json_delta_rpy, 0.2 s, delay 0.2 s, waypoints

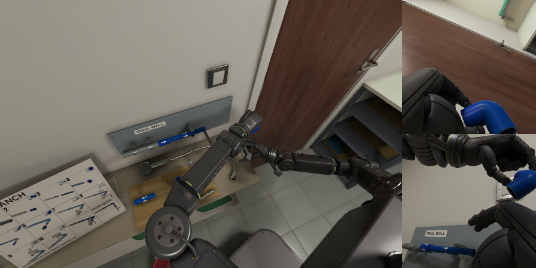R 496 -83 161, 55 79 -27, 50 -4 87, 81, tips 13 -11 103, 20 89 104, 5 90 105, -8 33 56, -18 33 51. L 519 -154 281, 40 -57 -72, 10 81 -58, 11, tips 12 -24 104, 13 -56 105, 6 -38 53, -8 -35 47, -18 -35 43. Base. Camera 271 270 826, 48 -34 -81, -60 -80 -2

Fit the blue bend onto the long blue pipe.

{"right": {"position": {"x": 0.2, "y": 1.0, "z": 0.0}, "rotation": {"roll": -0.2, "pitch": -0.2, "yaw": 0.0}, "thumb": {"thumb_x": -0.2, "thumb_y": 0.3, "thumb_z": 0.1}, "ring": {"ring_x": -0.1, "ring_y": 0.5, "ring_z": -0.9}, "little": {"little_x": 0.2, "little_y": -0.6, "little_z": -0.7}}, "left": {"position": {"x": 76.5, "y": 37.7, "z": -41.8}, "rotation": {"roll": 13.1, "pitch": -26.7, "yaw": 0.6}, "grip": 0.00, "thumb": {"thumb_x": 1.4, "thumb_y": -15.7, "thumb_z": -5.0}, "index": {"index_x": 2.3, "index_y": 15.8, "index_z": -5.3}, "middle": {"middle_x": 0.0, "middle_y": 0.0, "middle_z": -0.1}, "ring": {"ring_x": -0.1, "ring_y": 0.8, "ring_z": 0.7}, "little": {"little_x": 0.2, "little_y": -0.1, "little_z": 0.1}}, "base": {"forward": -0.1, "left": 0.0, "turn_left": 0.0}}
